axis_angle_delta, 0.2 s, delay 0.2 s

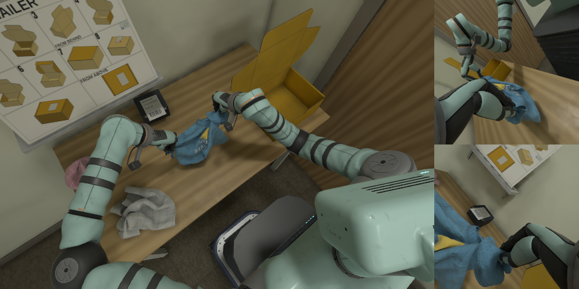R 533 -90 239, 16 0 -99, 99 5 16, 0, tips 10 31 105, 18 40 105, 4 42 105. L 504 124 239, 2 0 -100, 20 98 0, 0, tips 12 -32 105, 18 -42 106, 3 -39 105. Base. Camera 196 194 897, 32 -28 -91, -60 -80 3

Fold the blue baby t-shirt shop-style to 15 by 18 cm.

right position: -1.5 -0.6 2.1; rotation: 0.01 -0.24 -0.97 3.2; thumb: 0.8 4.1 -2.6; index: -0.4 -2.6 -1.7; middle: 0.0 -1.3 -0.8
left position: 0.6 0.9 2.0; rotation: 0.29 0.65 0.70 1.2; thumb: 0.7 -4.2 -2.6; index: -0.4 2.9 -1.8; middle: 0.2 1.4 -0.9
